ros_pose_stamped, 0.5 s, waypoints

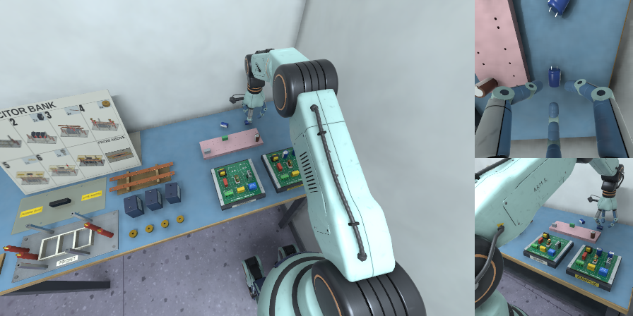R 635 -52 843, 0 0 -100, 84 -54 0, 41, tips 0 -28 146, 24 15 146, -25 14 146. Base. Camera 40 191 1490, 52 -15 -84, -28 -96 0
pose: {position: {x: 0.6352, y: -0.0523, z: 0.8428}, orientation: {x: 0.878, y: 0.478, z: -0.001, w: 0.001}}
gripper: {position: 0.0410}
thumb: {thumb_x: 0.0000, thumb_y: -0.0285, thumb_z: 0.1464}
index: {index_x: 0.0244, index_y: 0.0146, index_z: 0.1464}
middle: {middle_x: -0.0249, middle_y: 0.0140, middle_z: 0.1465}
base: {forward: 0.0000, left: 0.0000, turn_left: 0.000}

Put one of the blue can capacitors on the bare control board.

pose: {position: {x: 0.6372, y: -0.0538, z: 0.8147}, orientation: {x: 0.878, y: 0.478, z: -0.001, w: 0.001}}
gripper: {position: 0.0407}
thumb: {thumb_x: 0.0000, thumb_y: -0.0286, thumb_z: 0.1464}
index: {index_x: 0.0245, index_y: 0.0146, index_z: 0.1463}
middle: {middle_x: -0.0251, middle_y: 0.0140, middle_z: 0.1464}
